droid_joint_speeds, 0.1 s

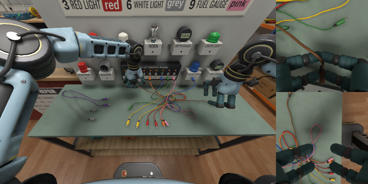R joints 115 80 -96 122 -77 103 48, 375 -321 174, -1 0 -100, -100 8 1, 26, tips 19 -21 109, 19 21 109, -19 21 109, -19 -21 109. L joints 120 5 -127 73 -50 71 159, 524 17 113, 1 -1 -100, -31 95 -1, 0, tips 19 3 109, 19 -7 110, -19 -11 108, -19 11 107. Torso joints 644. Base. Head 0 48. Camera 133 -3 503, 67 0 -75, 0 -100 0

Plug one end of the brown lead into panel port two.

[-0.01, -0.01, -0.01, -0.03, -0.01, -0.01, -0.02, 0.77, 0.000, 0.000, 0.000, 0.000, 0.000, 0.000, 0.000, 0.000, 0.000, 0.000, 0.000, 0.000, -0.02, 0.18, 0.01, 0.27, -0.19, -0.11, -0.48, 1.00, 0.000, 0.000, 0.000, 0.000, 0.000, 0.000, 0.000, 0.000, 0.000, 0.000, 0.000, 0.000, 0.000, 0.000, 0.000, 0.00, 0.00, 0.00]
